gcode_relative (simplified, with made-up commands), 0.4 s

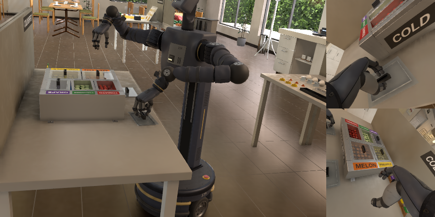R 370 -370 219, 0 0 -100, 97 26 0, 68, tips 15 5 125, 24 88 125, 6 88 125, -10 40 66, -21 39 60. L 519 190 12, 0 0 -100, -92 39 0, 23, tips 15 -28 124, 24 -66 125, 7 -66 125, -10 -40 66, -22 -40 59. Base. Camera 1509 1255 576, -68 -65 -34, -71 70 9

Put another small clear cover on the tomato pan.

T1 G91 G1 X0.0 Y0.0 Z0.0 A0.0 B0.0 C0.0 S67.5
T2 G91 G1 X0.2 Y-0.1 Z-1.4 A0.0 B0.0 C0.0 S10.5
T2 M100 (thumb) -0.1 -6.4 0.0
T2 M100 (index) 0.0 6.0 0.1
T2 M100 (middle) 0.1 8.0 0.1
